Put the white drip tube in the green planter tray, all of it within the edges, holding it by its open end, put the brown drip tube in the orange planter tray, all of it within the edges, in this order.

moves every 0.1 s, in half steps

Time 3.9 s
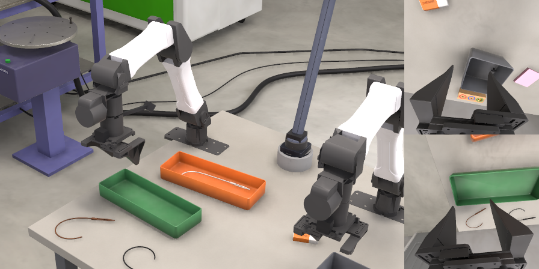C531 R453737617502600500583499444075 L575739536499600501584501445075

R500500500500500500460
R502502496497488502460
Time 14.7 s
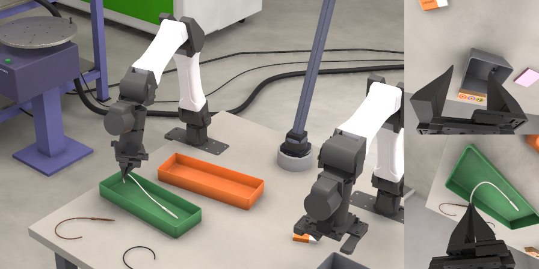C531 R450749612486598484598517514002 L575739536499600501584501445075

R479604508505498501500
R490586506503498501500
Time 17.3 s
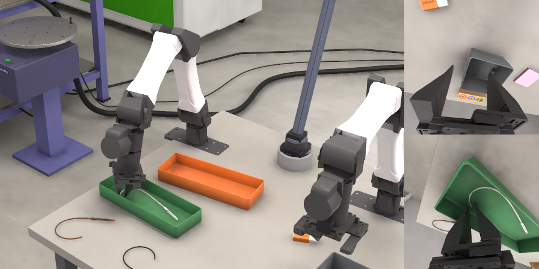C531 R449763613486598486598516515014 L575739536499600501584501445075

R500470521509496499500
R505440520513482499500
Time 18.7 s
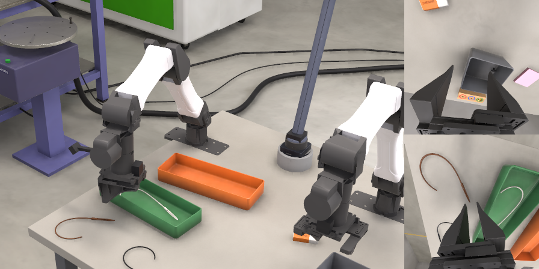C531 R442751593499600503528498596022 L575739536499600501584501445075

R487516486505474493500
R490512494
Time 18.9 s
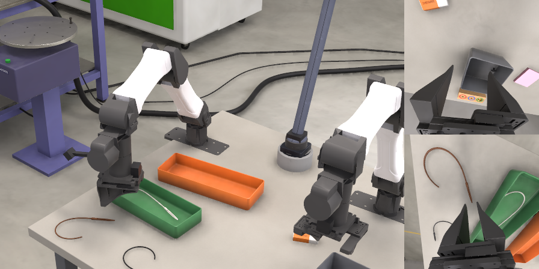C531 R441752591500600504515496599022 L575739536499600501584501445075

hold
hold
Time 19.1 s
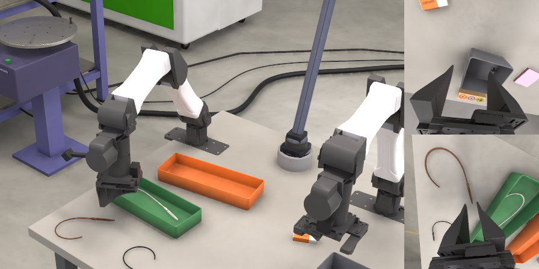C531 R441752591500600504514496599022 L575739536499600501584501445075

hold
R493528492499500498500
R490548487497502499500
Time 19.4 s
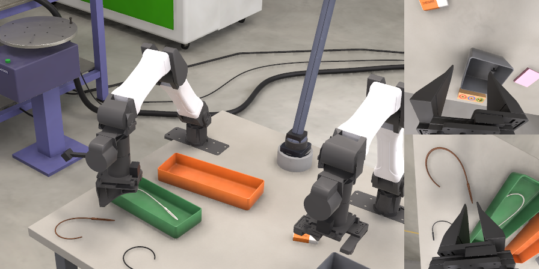C531 R441752591500600504513496599022 L575739536499600501584501445075

R490570483496502500500
R489592485
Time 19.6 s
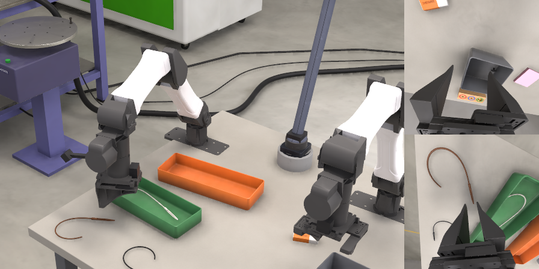C531 R440753590500600503513497599022 L575739536499600501584501445075

R495604496501502497500
R498602504
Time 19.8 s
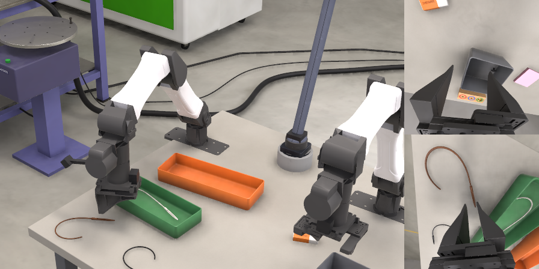C531 R440758589499600503513497599022 L575739536499600501584501445075

R500584507504502495500
R500562507
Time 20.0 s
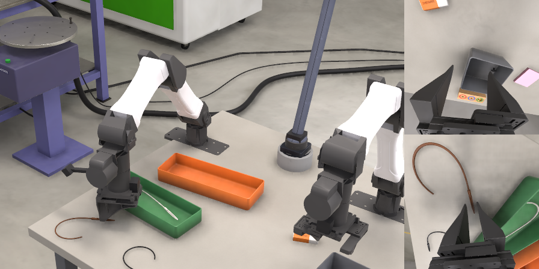C531 R440764590500600504513496599022 L575739536499600501584501445075

R499544505502502496500
R499538505
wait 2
R499526503
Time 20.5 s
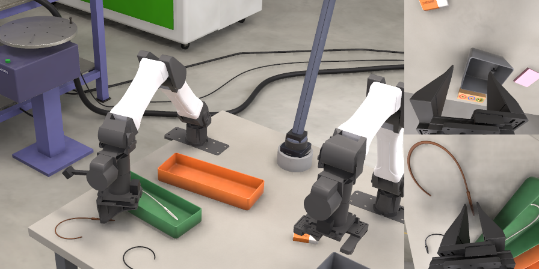C531 R440765590500600504513496599022 L575739536499600501584501445075

R501516502502502499496
R500514500
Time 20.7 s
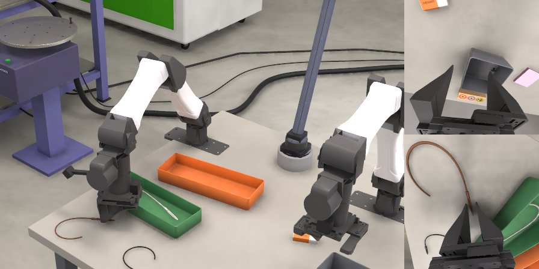C531 R440765590500600505513495599018 L575739536499600501584501445075

R499512498500500500496
hold
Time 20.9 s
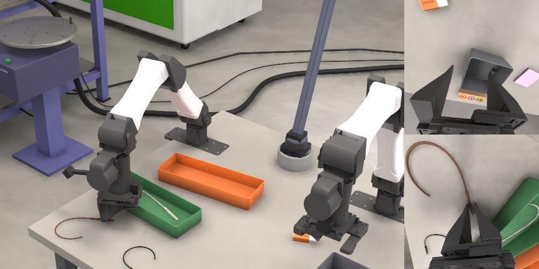C531 R440765591500600505513495599015 L575739536499600501584501445075

R499514498499500498496
hold
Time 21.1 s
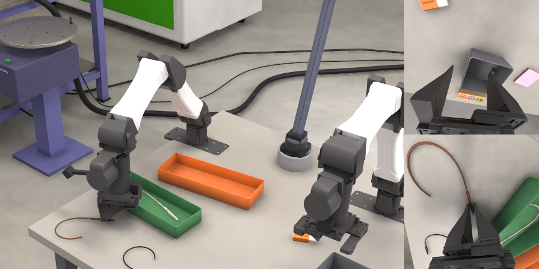C531 R440765590500600504513496599011 L575739536499600501584501445075

R500514500501500497497
hold
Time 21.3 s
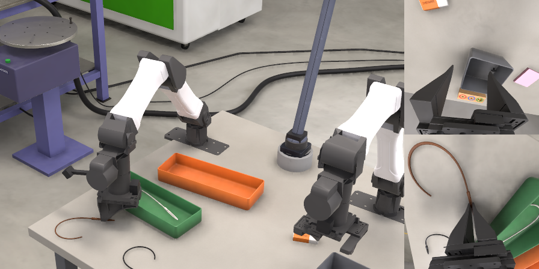C531 R440765590500600504513496599005 L575739536499600501584501445075

R501514502502500499497
hold
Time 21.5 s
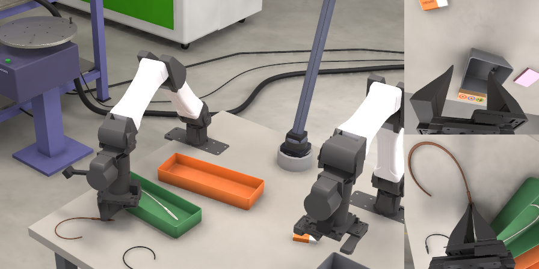C531 R440765590500600504513496599004 L575739536499600501584501445075

R501510502
R504488502
R507462505502502499500
R515438514503506498506
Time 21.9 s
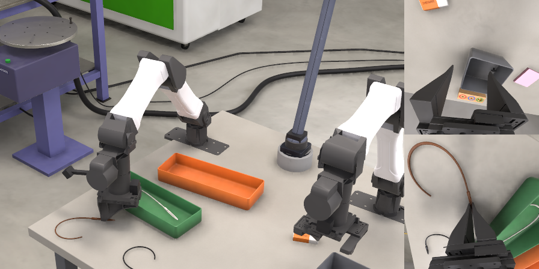C531 R441764590500600505513495599004 L575739536499600501584501445075

R522414522508514498500
R522396515506522499500
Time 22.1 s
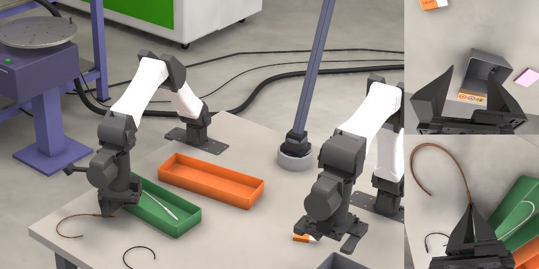C531 R441762591501600507515493599005 L575739536499600501584501445075

R522384510503532501500
R531368514495540507500
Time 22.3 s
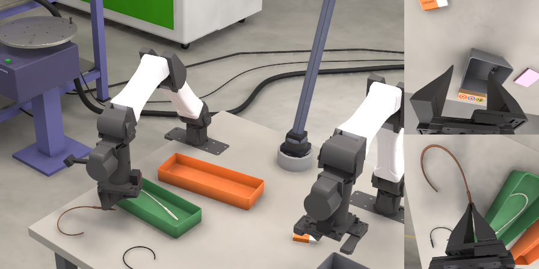C531 R442755591501600507520493598005 L575739536499600501584501445075

R545360525488546512500
R574374543489550509500
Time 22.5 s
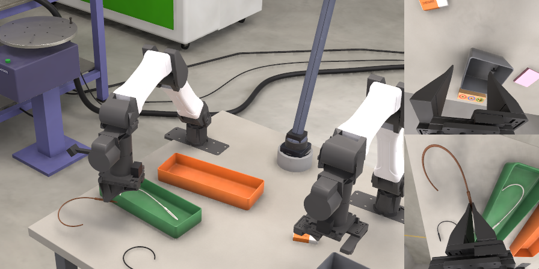C531 R444749592500600506528495596005 L575739536499600501584501445075

R600390552491554508500
R628418557490554503500
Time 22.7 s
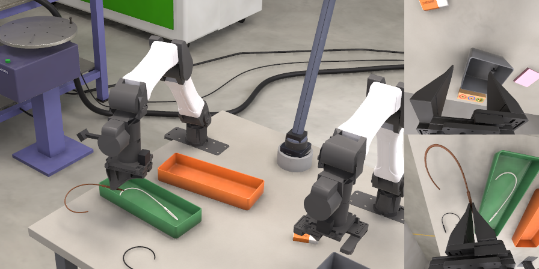C531 R449740593498600501537500593005 L575739536499600501584501445075

R650456565495556499500
R661486573500556496500
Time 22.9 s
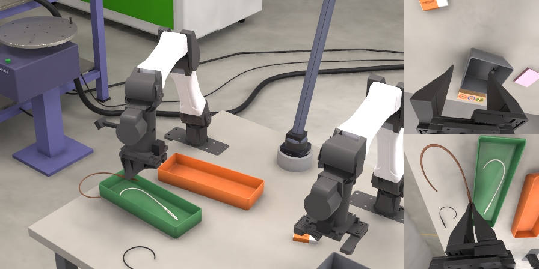C531 R459737598499600501545500589005 L575739536499600501584501445075

R665498575499556498500
R666498577496558500500
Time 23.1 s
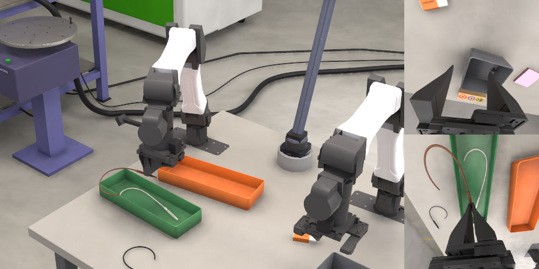C531 R470738603499600504553497585005 L575739536499600501584501445075

R667494579494558501500
R666492581492558502500
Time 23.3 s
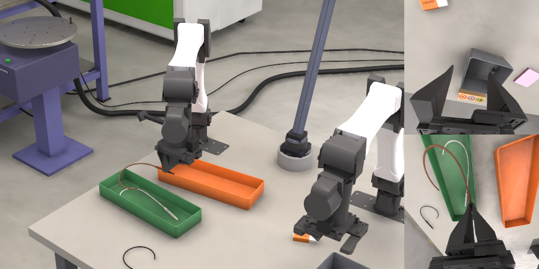C531 R481738609499600504560498580005 L575739536499600501584501445075

R664494582494558501500
R660500580494558501500
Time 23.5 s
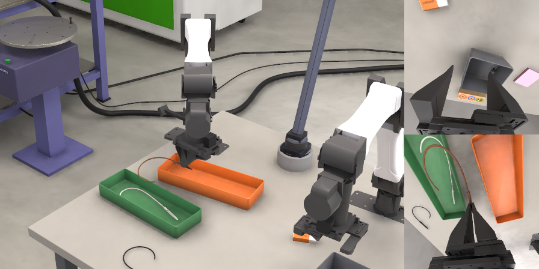C531 R489737613499600503565498576005 L575739536499600501584501445075

R655504578494556501500
R639510571494548501500
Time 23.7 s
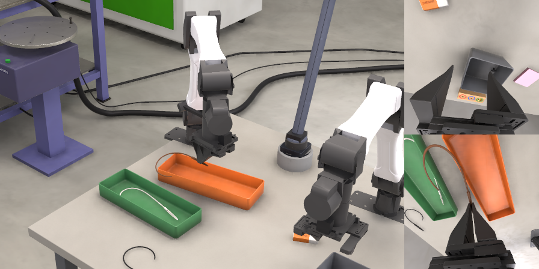C531 R502738619499600503573499568005 L575739536499600501584501445075

R619512560
R587512546
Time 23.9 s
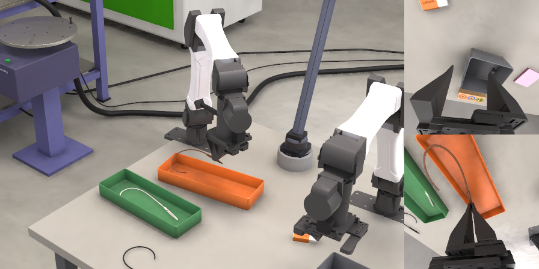C531 R510739624498600503577499564005 L575739536499600501584501445075

R559510530496520500500
R534506519496512500500
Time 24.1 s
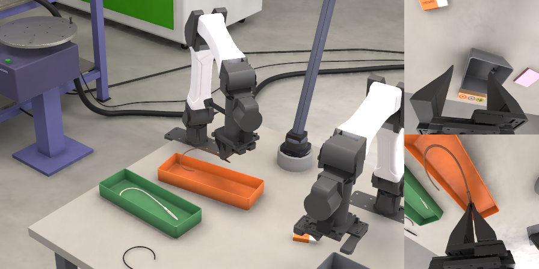C531 R514740626498600503579499561005 L575739536499600501584501445075

hold
hold
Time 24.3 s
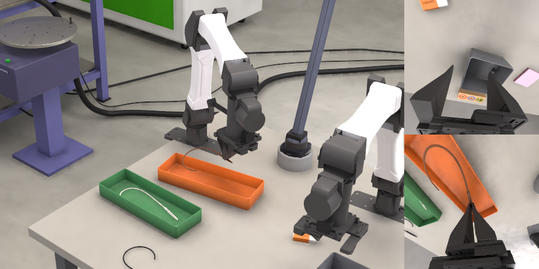C531 R515740627498600503580500559005 L575739536499600501584501445075

R505498504
hold
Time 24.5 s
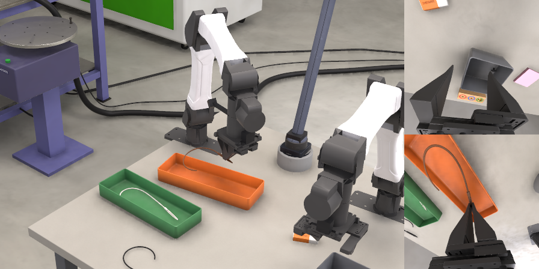C531 R515740627498600503581500559005 L575739536499600501584501445075

R504498502497500499500
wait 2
R502518492496496500500
R503538482495494503500
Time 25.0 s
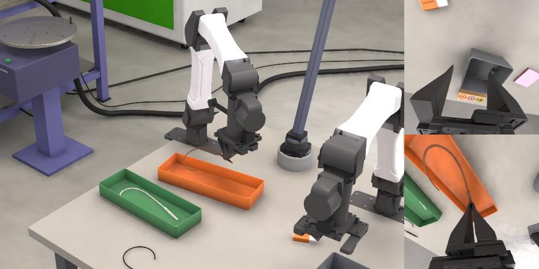C531 R516740627498600503581500559005 L575739536499600501584501445075

R503566477492492502500
R503590477
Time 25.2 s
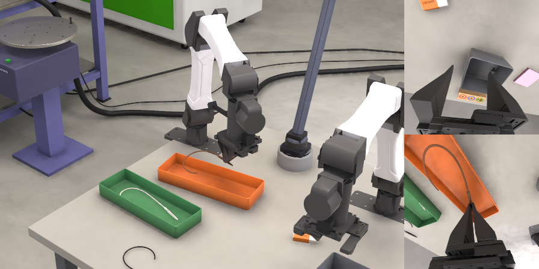C531 R516743626498600501581501559005 L575739536499600501584501445075

R503606482
R502614487
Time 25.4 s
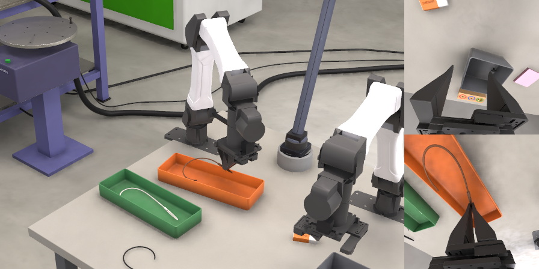C531 R516748626498600501580501560005 L575739536499600501584501445075

R501608495499496503500
R498594501499496503500
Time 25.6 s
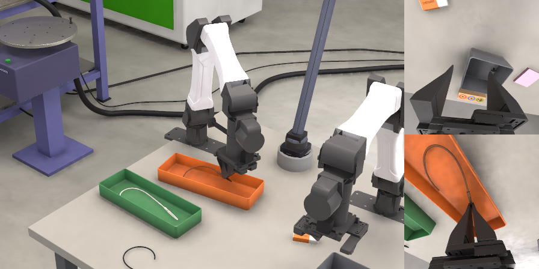C531 R516756626497600503580501560005 L575739536499600501584501445075

R498572504502496503500
R495552507504496502500
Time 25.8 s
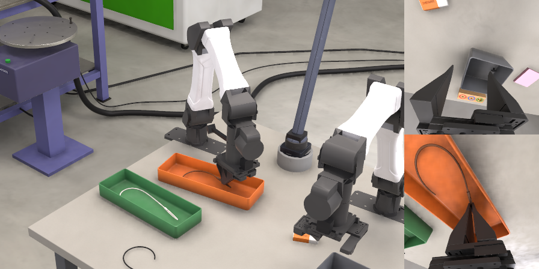C531 R515761627497600503580500560005 L575739536499600501584501445075

R497534506
hold
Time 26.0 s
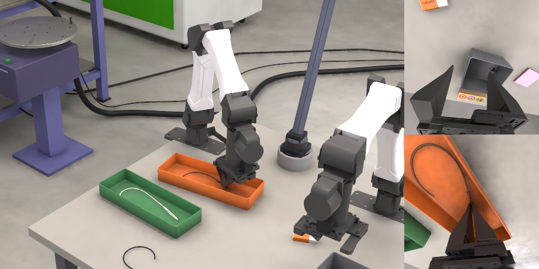C531 R515762627497600504580500560005 L575739536499600501584501445075

hold
hold
